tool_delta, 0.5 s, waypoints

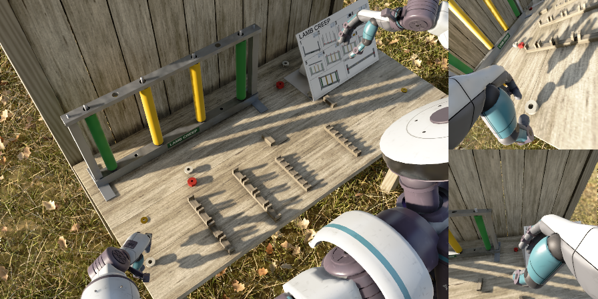R 375 892 1086, -46 88 -9, -19 0 98, 51, tips 22 22 153, 34 93 155, 9 93 155. L -307 1294 535, 0 100 0, -18 0 -98, 23, tips 24 -28 133, 25 -89 135, 8 -54 93. Base. Camera 1326, -3 80 60, 100 4 0

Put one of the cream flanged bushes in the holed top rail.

R500500500500500500499t500500500i500500500m500500500 L514500520500500500499t500499500i500501500m500500500 B500500500
